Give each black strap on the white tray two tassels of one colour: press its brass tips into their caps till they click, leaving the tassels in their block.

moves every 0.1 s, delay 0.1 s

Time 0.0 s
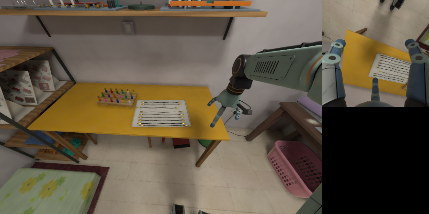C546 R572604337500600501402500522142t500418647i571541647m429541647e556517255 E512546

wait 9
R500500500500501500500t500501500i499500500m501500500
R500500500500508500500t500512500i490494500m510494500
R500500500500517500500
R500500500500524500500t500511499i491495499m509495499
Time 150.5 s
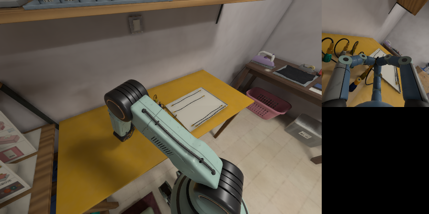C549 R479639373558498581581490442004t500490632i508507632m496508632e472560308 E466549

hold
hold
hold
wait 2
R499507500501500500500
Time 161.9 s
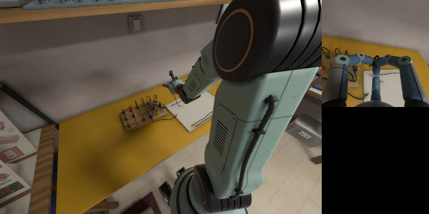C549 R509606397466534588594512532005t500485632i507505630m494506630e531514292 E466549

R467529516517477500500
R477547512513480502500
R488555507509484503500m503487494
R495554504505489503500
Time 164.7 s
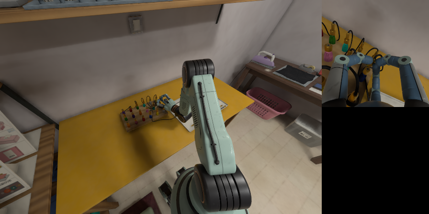C549 R497650403435511575576504565005t500485632i507505630m494506630e532558342 E466549

hold
hold
hold
hold
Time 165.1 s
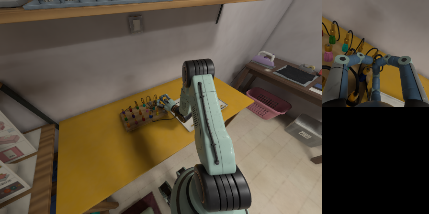C549 R497650403435511575576504565005t500485632i507505630m494506630e532558342 E466549

hold
hold
R500503500499500500500
R500506500498500500500
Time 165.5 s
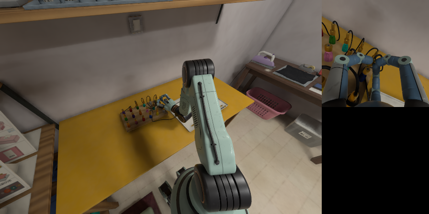C549 R497650403435511575576504565005t500485632i507505630m494506630e532558342 E466549

R500506501t500515491i487491488m512491489
R499505502
R499505501499501500500
R500505500498501501500
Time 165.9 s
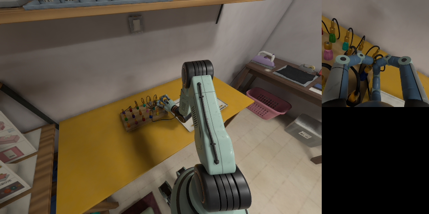C549 R496652403435512575576505565005t500486632i506506631m495507630e532559343 E466549

R500504500
R500503500
hold
hold
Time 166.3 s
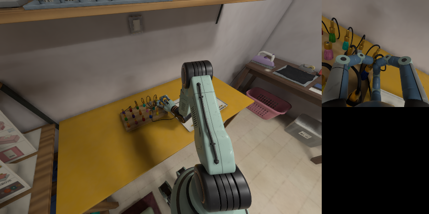C549 R496653403435512575576507565005t500486632i506506631m495507630e532560343 E466549

hold
R500505500498500501500t500516490i485489486m513489487
R500507500497500503500t500517489m514488486
R500508500497501503500i485489485
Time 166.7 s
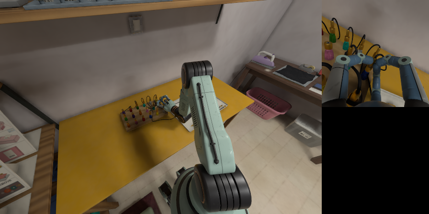C549 R496654403435512575576510564005t500486633i507506631m495507630e532560343 E466549

R500508500i484488484
R499506500499500500500
hold
hold
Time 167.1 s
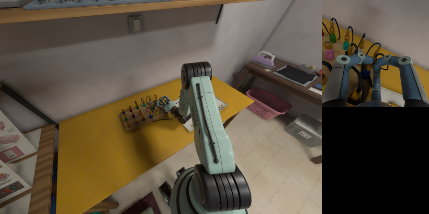C549 R496655403435513575576512564005t500486633i507506631m496506631e532561344 E466549

hold
R500502500t500516489i486489487m512490487
R500499500t500507494i495495494m503495495
R500498501t500497498i507502500m491502500
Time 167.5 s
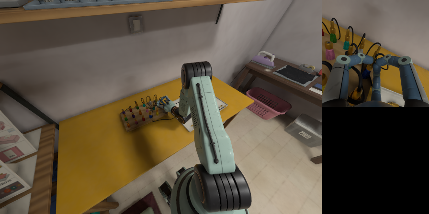C549 R497655403435513575576512564005t500486633i507506631m496507631e532561343 E466549

Rt500493499i511504502m487504502
R500499500t500492500i513505503m487504503
Rt500495501i508504502
Ri503501501
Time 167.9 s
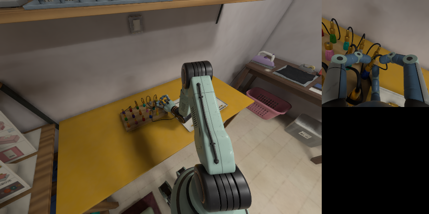C549 R497654403435513575576512564024t500479632i517510632m484510632e532560343 E466549

hold
hold
hold
hold
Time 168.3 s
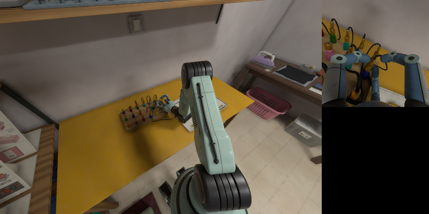C549 R497654403435513575576512564027t500479633i519510633m482511633e532560343 E466549

hold
hold
R502489498
R504477495
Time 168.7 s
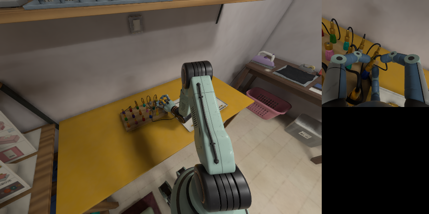C549 R497652403435513575576512564027t500479633i518510633m482511633e532559342 E466549

R505465493
R505458493500501501500
R501453488501507502500
R496454482503513503500
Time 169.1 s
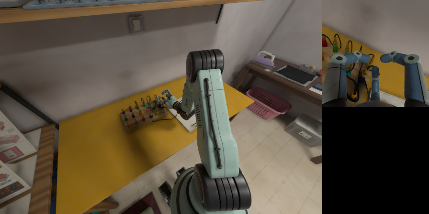C549 R499635399439512578579513560027t500479633i518510633m482511633e532542332 E466549

R487464476503517504500
R481477473503518504500
R477487476504518502500
R475493480505517501500
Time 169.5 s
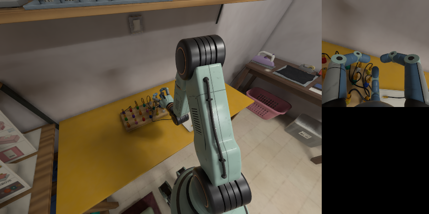C549 R492623389460506591591515539027t500479633i518510633m482510633e518533320 E466549

R474498479505516499500
R475503474504516498500
R480513467503516495500
R484522464502516493500
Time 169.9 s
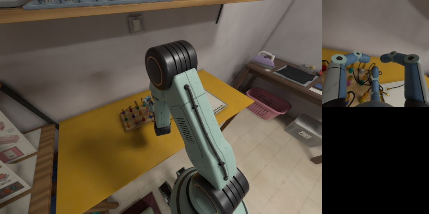C549 R484623380480501598597511520027t500479633i518510633m482510633e504535314 E466549

R487531472502515492500
R490536484502512493500
R494534493501507496500
R498526497
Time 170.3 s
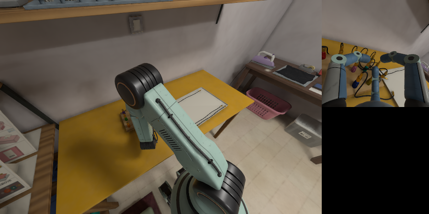C549 R479636369499500600600501501027t500479633i518510633m482510633e483548310 E466549

R500514499
hold
hold
hold
R499508499
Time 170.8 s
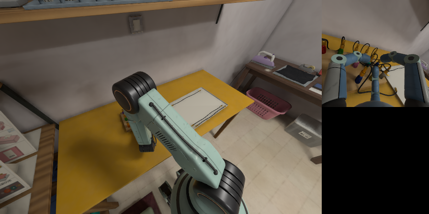C549 R479642369500500600600500500027t500479633i518510633m482510633e478555312 E466549

R498517497
R497521497
R498521499
R500518502
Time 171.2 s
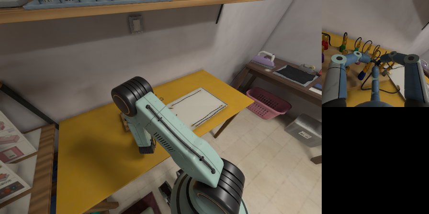C549 R478647368500500600600500500027t500479633i518510633m482510633e475561313 E466549

R501513504
R501507507
R501503509
R501501509
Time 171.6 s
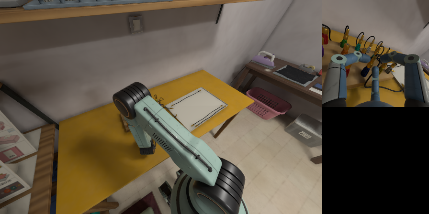C549 R478653370500500600600500500027t500479633i518510633m482510633e474567315 E466549

R502501508
R501501507
R500501505
R500500503
